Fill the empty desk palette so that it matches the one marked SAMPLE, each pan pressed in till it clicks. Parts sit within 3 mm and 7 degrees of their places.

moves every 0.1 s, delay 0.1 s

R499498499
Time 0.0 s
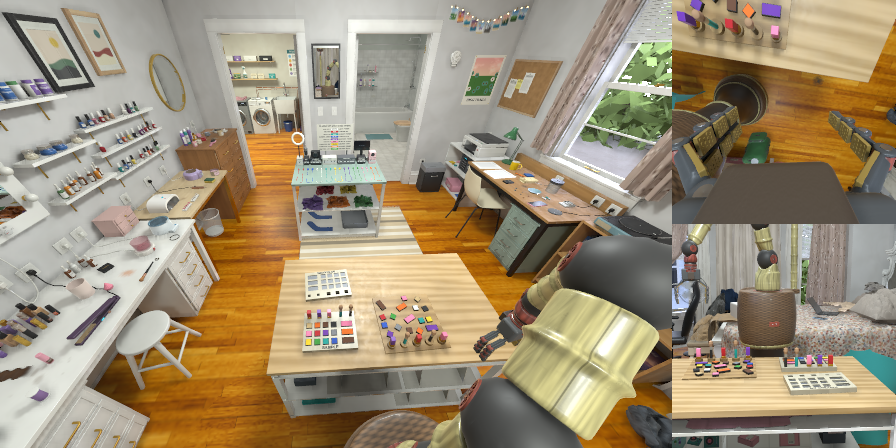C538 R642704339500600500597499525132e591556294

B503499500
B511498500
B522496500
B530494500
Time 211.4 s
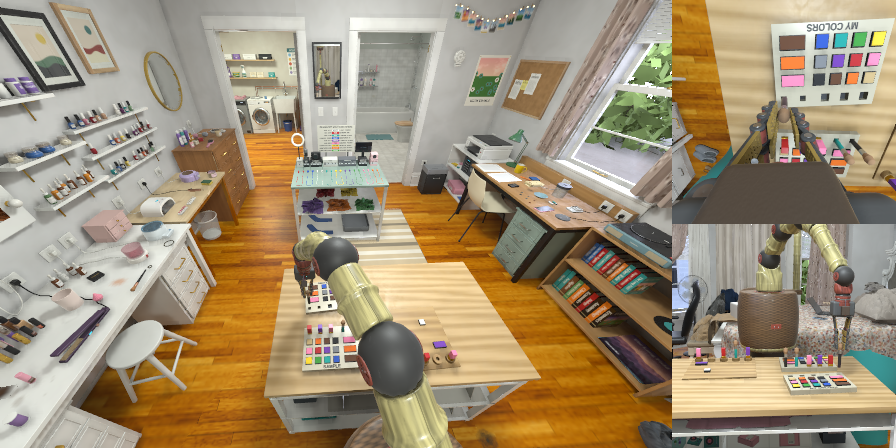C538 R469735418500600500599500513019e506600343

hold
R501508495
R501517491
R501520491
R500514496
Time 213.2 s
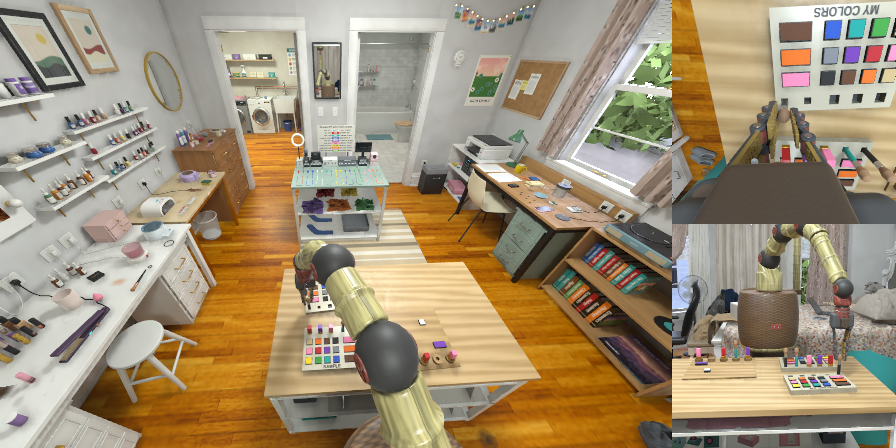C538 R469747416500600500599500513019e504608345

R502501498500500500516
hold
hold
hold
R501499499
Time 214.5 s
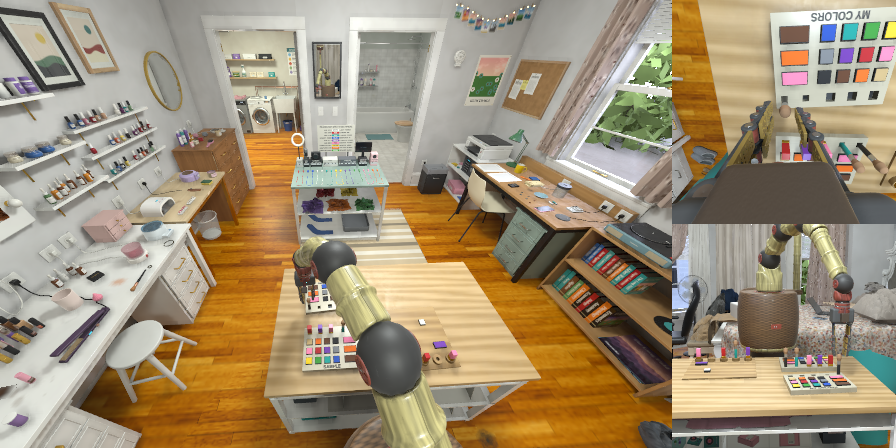C538 R470741415500600500599500513035e505604343

R533479482499501500500
R545488475
R549494474
R549497474
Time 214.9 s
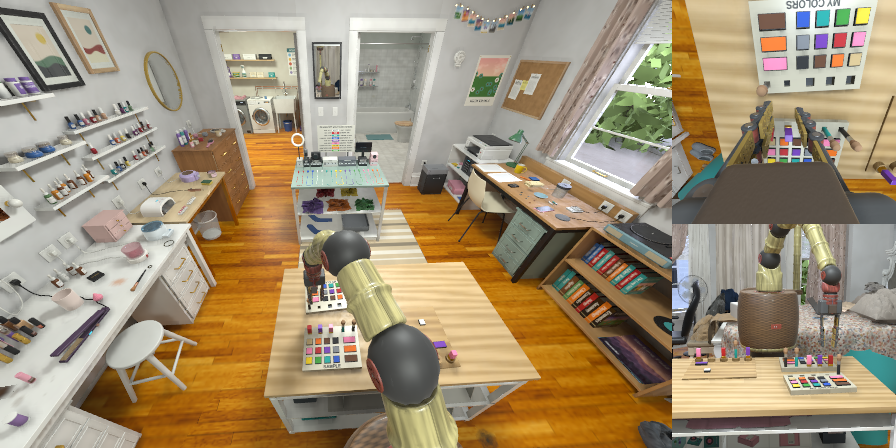C538 R483734408500600500599500512035e511592340

R549498473500501500500
R549498473
R549498473
R549498473
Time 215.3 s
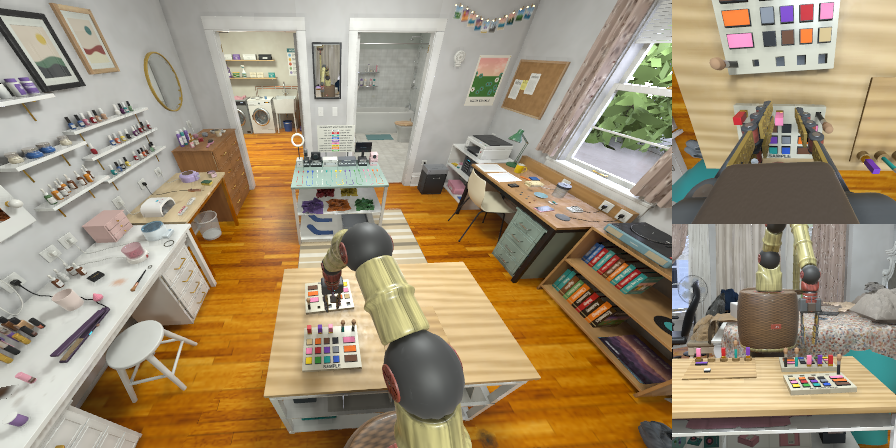C538 R502734398499600501599501512035e522583336

R549498473
R549498473
R549498473499501499500
R549498474
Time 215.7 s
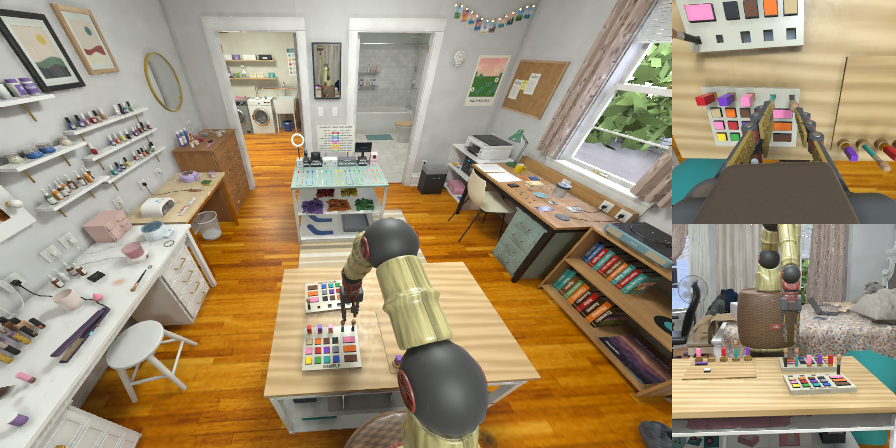C538 R519734389499600501599501512035e532577332

R549499474
R549499473
R549498473500501500500
R549498473
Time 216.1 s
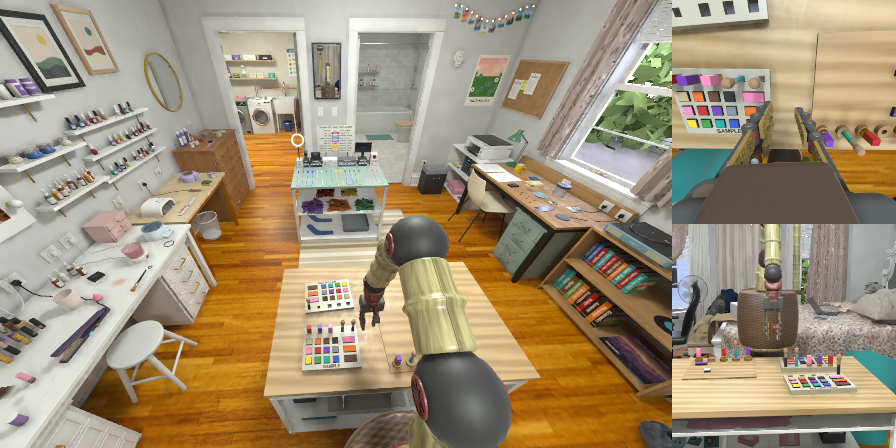C538 R541734377500600500599500511035e543573328

R548498473
R548499473
R548499473
R548499473
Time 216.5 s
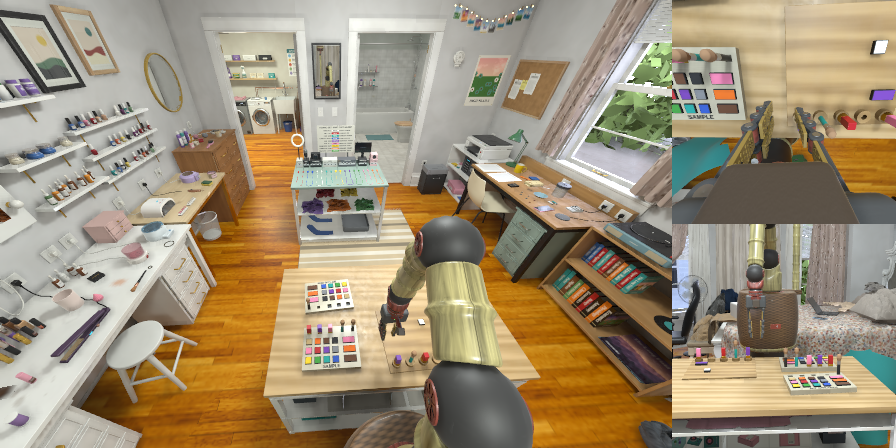C538 R561734366499600500599501510035e555570324

R548498474500501499500
R545500475
R539502478
R528504484
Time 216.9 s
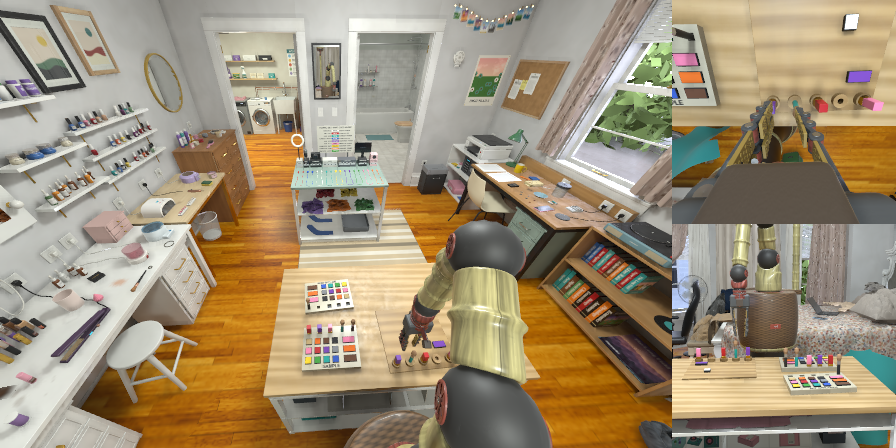C538 R578734358499600501600501509035e567569319

R514505491
R503504497
R499502499
hold
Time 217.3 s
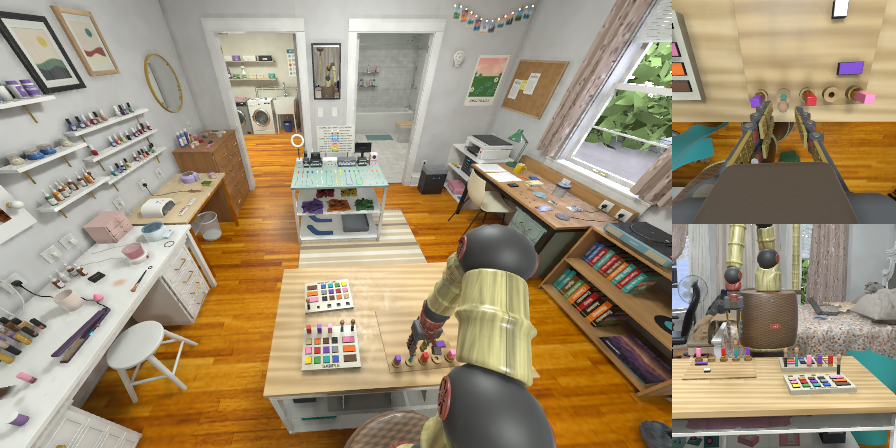C538 R585737354499600500600500509035e572570318

hold
hold
hold
hold
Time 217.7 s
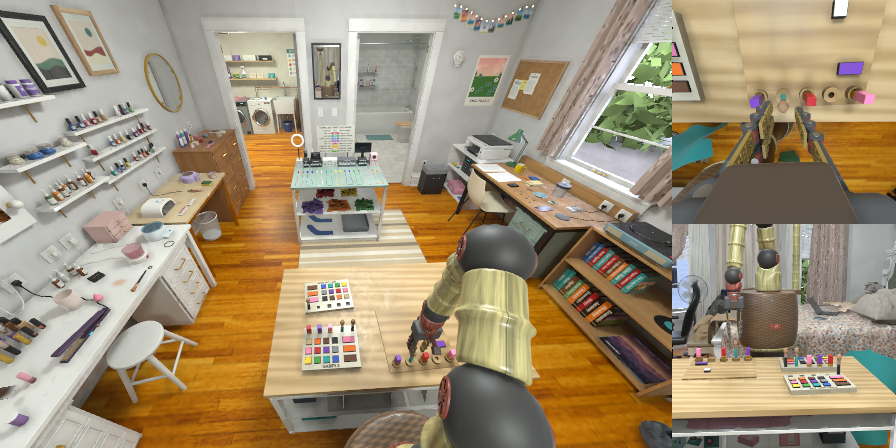C538 R585737354500600500600500509035e572571318

R497498499
hold
hold
hold
R499503499
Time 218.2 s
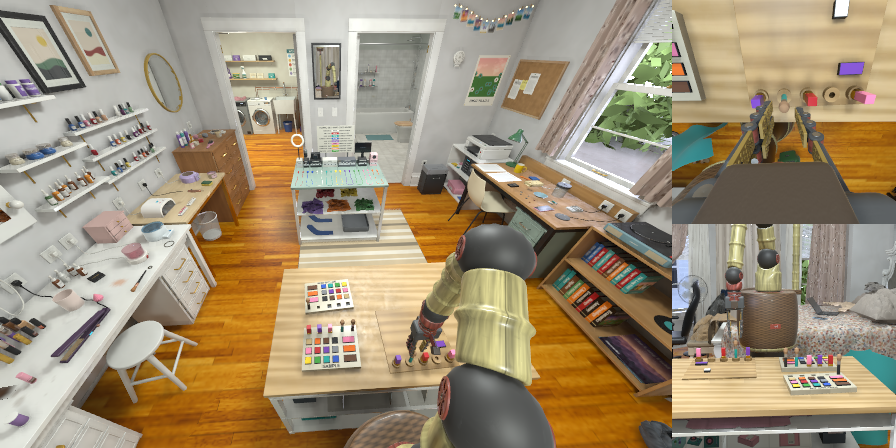C538 R585737354500600500600500509035e571570318

R498509499
R498516498
R499519499
R499518498
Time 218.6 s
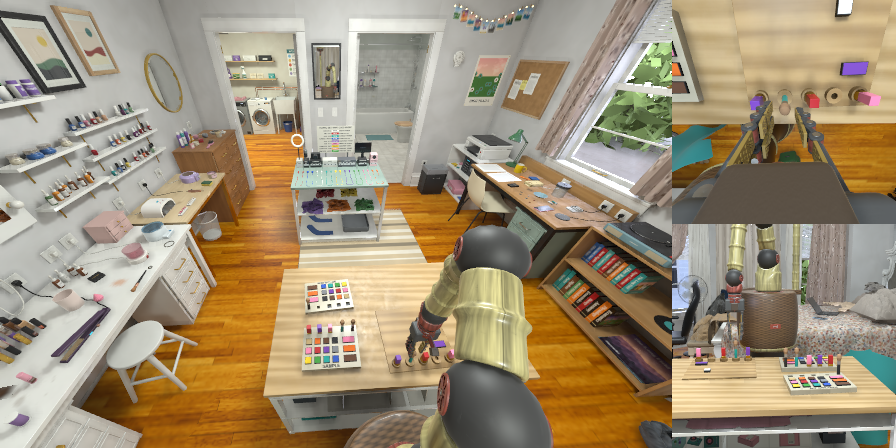C538 R584740354500600500600500509035e572573321

R499513499
R499506498
hold
Re503499514
